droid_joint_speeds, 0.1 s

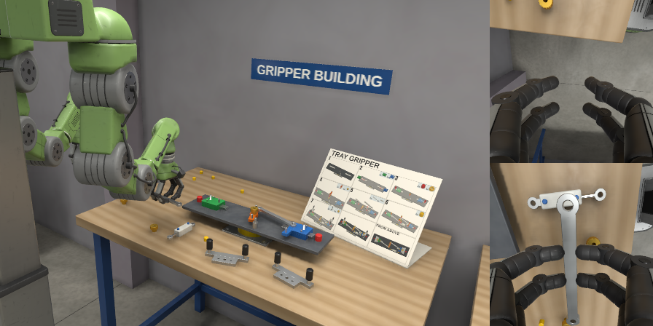R joints -27 -11 54 65 127 139 -22, 447 -9 956, -1 1 -100, -100 9 1, 11, tips 19 -14 130, 18 12 129, -18 12 130, -18 -14 130. L joints 30 -11 56 73 105 164 80, 428 398 1009, 0 0 -100, -100 -9 0, 30, tips 19 23 146, 18 -23 146, -18 -23 146, -18 23 147. Torso joints 821. Base. Camera -476 -915 1534, 80 51 -32, 55 -84 4

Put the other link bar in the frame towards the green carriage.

[0.56, 0.22, -0.04, -0.24, 0.05, -0.07, -0.36, 1.00, 0.000, 0.000, 0.000, 0.000, 0.000, 0.000, 0.000, 0.000, 0.000, 0.000, 0.000, 0.000, 0.00, 0.00, 0.00, 0.00, 0.00, 0.00, 0.00, 0.77, 0.000, 0.000, 0.000, 0.000, 0.000, 0.000, 0.000, 0.000, 0.000, 0.000, 0.000, 0.000, 0.000, 0.000, 0.000, 0.00]
